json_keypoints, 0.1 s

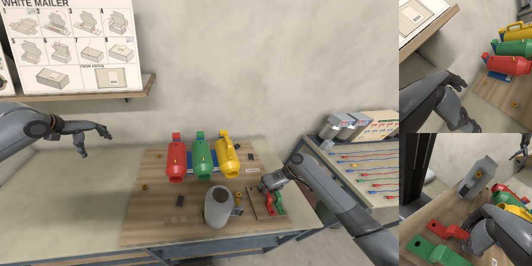R 410 -359 74, 0 0 -100, 0 100 0, 17, tips 16 29 123, 25 62 125, 6 63 124, -13 40 60. L 539 364 337, 0 1 -100, -91 42 0, 87, tips 17 5 123, 28 -98 125, 6 -99 125, -17 -99 121. Base. Head -5 41. Camera 134 -7 723, 75 -6 -66, -9 -100 0
{"right": {"points": [409.9, -358.7, 193.8, 409.6, -377.2, 73.9, 409.6, -340.4, 73.8], "thumb": [16.3, 29.5, 123.3], "index": [24.9, 62.3, 125.1], "middle": [5.6, 63.2, 124.1], "ring": [-13.2, 40.3, 60.4]}, "left": {"points": [538.1, 363.4, 457.3, 490.1, 386.8, 337.2, 587.1, 341.3, 337.3], "thumb": [17.0, 5.2, 123.3], "index": [28.3, -98.4, 125.0], "middle": [5.6, -98.5, 125.0], "ring": [-17.3, -99.0, 121.4]}, "base": [0.0, 0.0, 0.000], "head": [-0.086, 0.721]}

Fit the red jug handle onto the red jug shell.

{"right": {"points": [409.9, -358.7, 202.7, 409.7, -369.8, 82.7, 409.7, -347.8, 82.7], "thumb": [18.7, 49.0, 116.9], "index": [23.9, 52.1, 121.9], "middle": [5.6, 55.2, 120.7], "ring": [-13.2, 40.3, 58.2]}, "left": {"points": [538.2, 363.5, 457.2, 490.1, 386.9, 337.1, 587.2, 341.4, 337.3], "thumb": [17.3, 6.1, 123.9], "index": [28.4, -98.9, 124.9], "middle": [5.6, -98.3, 125.0], "ring": [-17.0, -99.2, 121.3]}, "head": [-0.085, 0.721]}
